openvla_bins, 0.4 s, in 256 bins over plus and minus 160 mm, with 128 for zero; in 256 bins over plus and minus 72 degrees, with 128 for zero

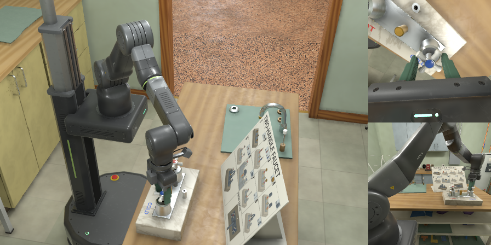R -67 230 1419, 1 80 61, 52 51 -68, 46. Base. Camera 1171, 0 -79 -61

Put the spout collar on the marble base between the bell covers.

129 114 119 128 128 128 133 128 128 128
